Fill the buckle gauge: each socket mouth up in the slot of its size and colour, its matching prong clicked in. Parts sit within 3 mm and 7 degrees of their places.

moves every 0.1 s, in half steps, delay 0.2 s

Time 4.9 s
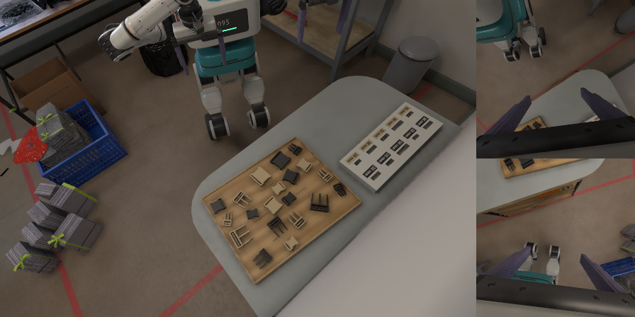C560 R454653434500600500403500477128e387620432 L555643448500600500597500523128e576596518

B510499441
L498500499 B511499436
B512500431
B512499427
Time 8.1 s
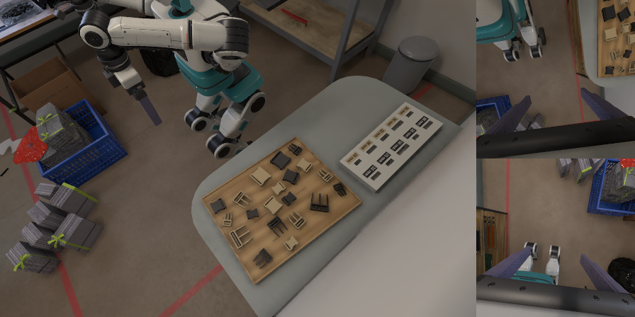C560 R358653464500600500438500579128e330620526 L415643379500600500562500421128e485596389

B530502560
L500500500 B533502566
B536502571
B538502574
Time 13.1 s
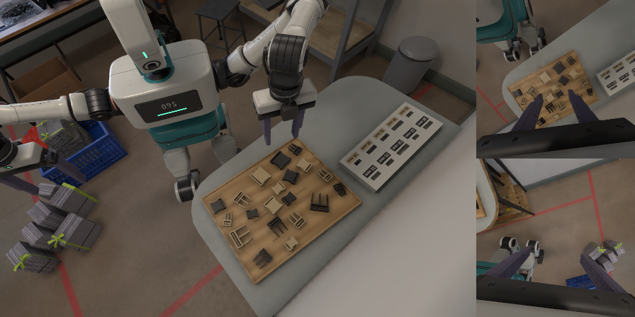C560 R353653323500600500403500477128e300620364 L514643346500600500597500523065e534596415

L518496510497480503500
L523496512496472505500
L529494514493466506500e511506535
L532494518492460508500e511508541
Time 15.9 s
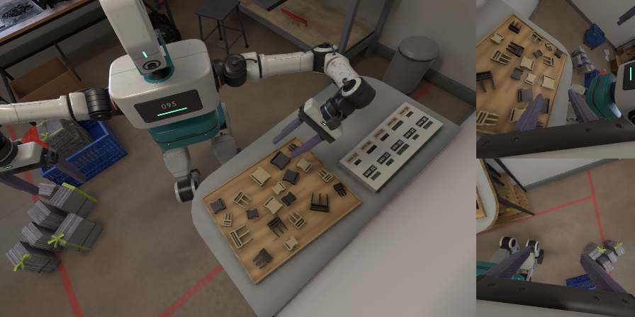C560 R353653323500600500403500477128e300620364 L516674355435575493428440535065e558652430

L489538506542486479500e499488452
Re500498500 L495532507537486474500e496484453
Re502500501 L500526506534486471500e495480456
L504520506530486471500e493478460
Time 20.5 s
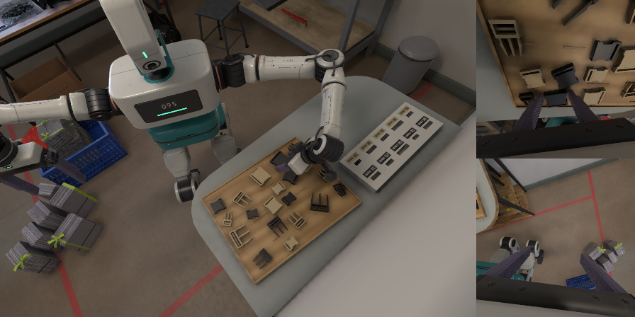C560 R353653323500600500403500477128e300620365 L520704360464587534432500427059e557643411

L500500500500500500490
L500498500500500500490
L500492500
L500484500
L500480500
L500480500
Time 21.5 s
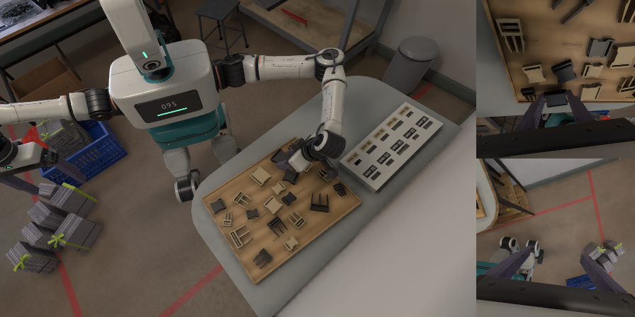C560 R353653323500600500403500477128e300620365 L520700360464587534432500427057e557642411

L511492500497500497500
L525484502492502492500
L542482503486502487500
L558482503481502483500
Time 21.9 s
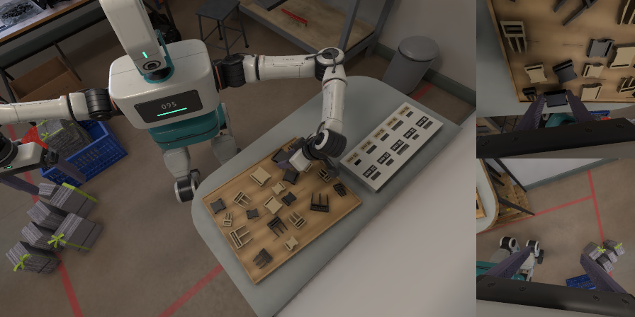C560 R353653323500600500403500477128e300620365 L520699360465587533432500427057e557642412

L572482504477502477500
L580482506474502474500
L586484506474502474500
L588486507474502474500
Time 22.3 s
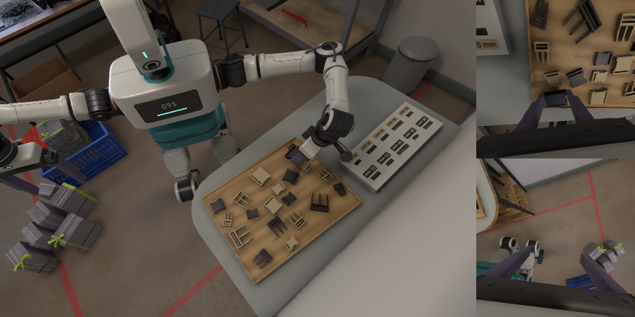C560 R353653323500600500403500477128e300620365 L535694361479596518430498428057e558643420

L586488506474502474500
L586488506473502471500
L587488504473502471500
L589488505474502474500
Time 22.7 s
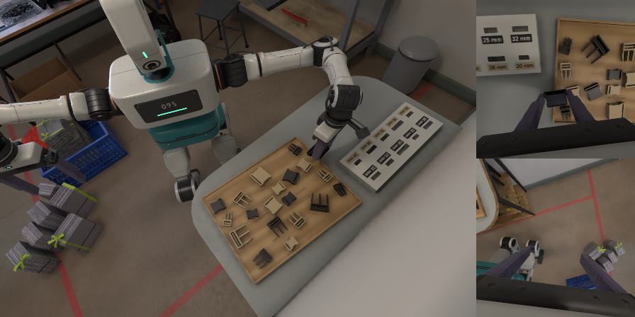C560 R353653323500600500403500477128e300620365 L554691362498600498429497430057e558647433

L589490505474504474500
L589492505472502473500e481542555
L586492506472502473500
L585492504472502473500
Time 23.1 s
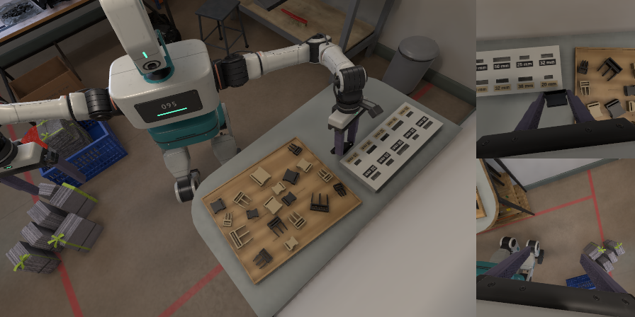C560 R353653323500600500403500477128e300620365 L573689363517596478427498432057e556653445

L586494506472502473500
L588494507472502473500
L591494506472502473500e472540540
L589496505472502473500e473540534
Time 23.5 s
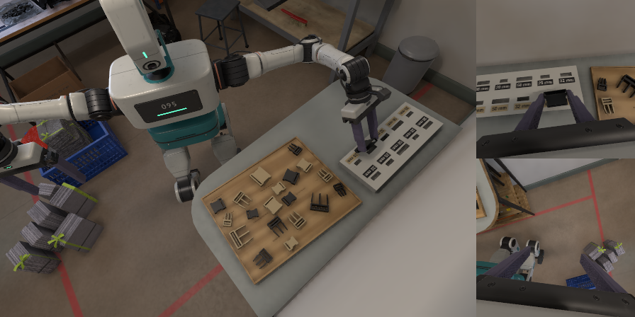C560 R353653323500600500403500477128e300620365 L592688364535584458425498434057e551661456

L587498504472502473500e471538533
L585500505474502474500e474532526
L574502505477502477500e480528517
L559506503479502483500e484524513
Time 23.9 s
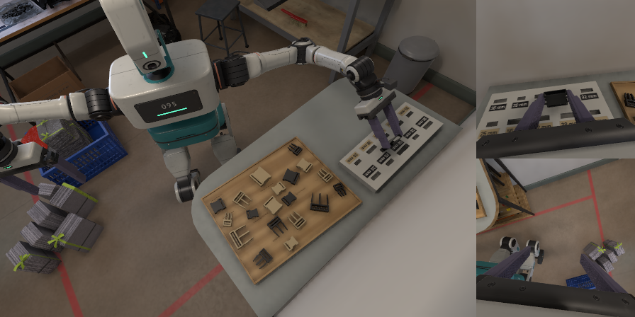C560 R353653323500600500403500477128e300620365 L612687365548566442424499435057e545669464

L540510502484500487500e488520508
L525512502491500492500
L511508500495500496500
hold
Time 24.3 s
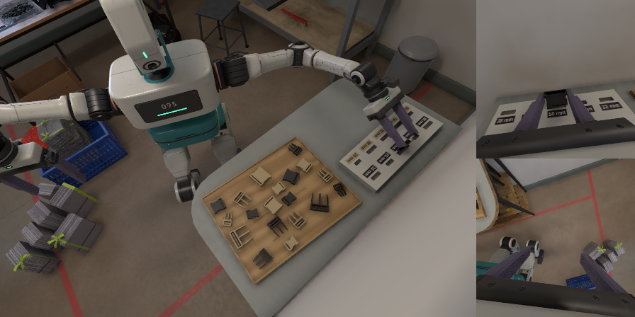C560 R353653323500600500403500477128e300620365 L623688366554552434423500436057e542674467

hold
hold
L499506502
L499512502
L500514500
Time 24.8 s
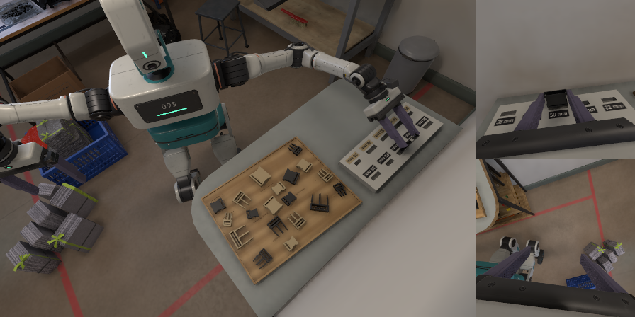C560 R353653323500600500403500477128e300620365 L624689366555550433423500436057e541675467

L500512500
L500510500
L500508500
L500512500
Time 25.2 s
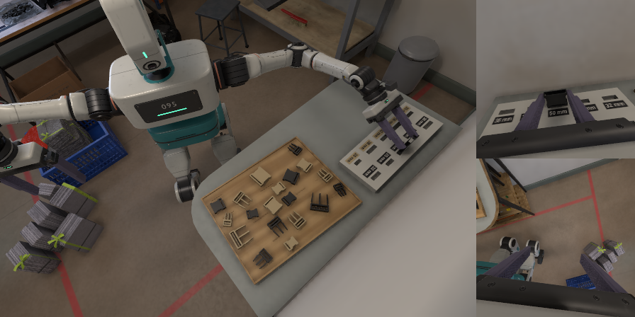C560 R353653323500600500403500477128e300620365 L624692366555550433423500436057e541675468

L500516500
L500512500
L500508500
L500506500
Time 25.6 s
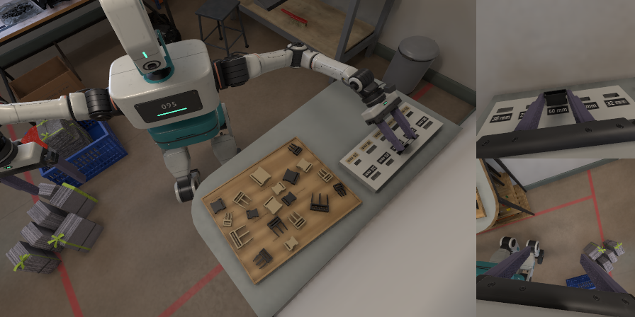C560 R353653323500600500403500477128e300620365 L624694366555550433423500436057e540676468

L500504500
L500502500
hold
hold
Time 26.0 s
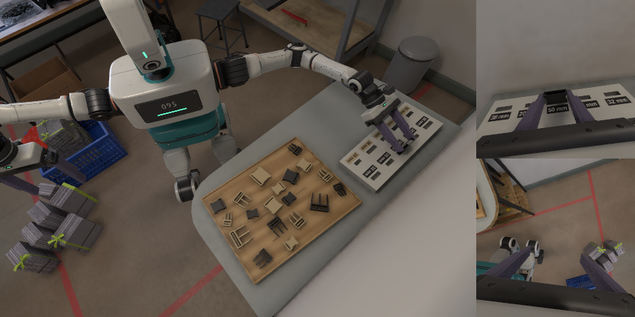C560 R353653323500600500403500477128e300620365 L624696366555550433423500436057e540676468

L500500500500500500514
L500500500500500500508
hold
hold
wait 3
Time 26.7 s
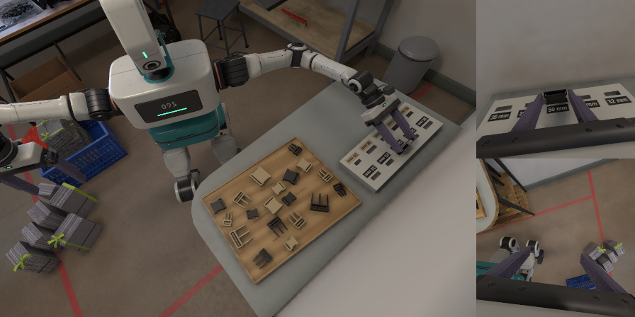C560 R353653323500600500403500477128e300620365 L624696366555550433423500436064e540676468

hold
L496490505
L490478509502500501500e497502503
L474474504503498508500
L459476494505494515470
L442482482508490523500
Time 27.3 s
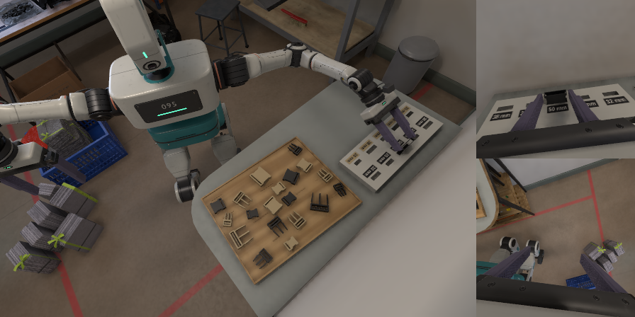C560 R353653323500600500403500477128e300620365 L623694367555550434423500436065e540676469

L427488471510488528500e525478478
L418496468511486531500e529478467
L416496467512486533500
L415498464512486533500
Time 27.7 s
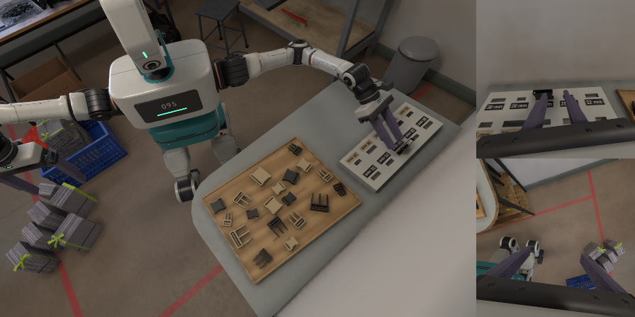C560 R353653323500600500403500477128e300620365 L611690364551562440428492431035e543672467

L415500464512488533500
L415500464512488533500
L416498462512486533500
L416500462512486533500
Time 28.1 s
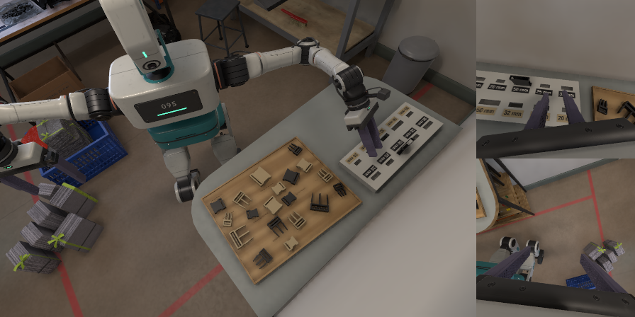C560 R353653323500600500403500477128e300620365 L592689356540578451439482423035e550664458

L417502465511486535500
L417502465509486534500
L415502464510488533500
L415502464510488533500
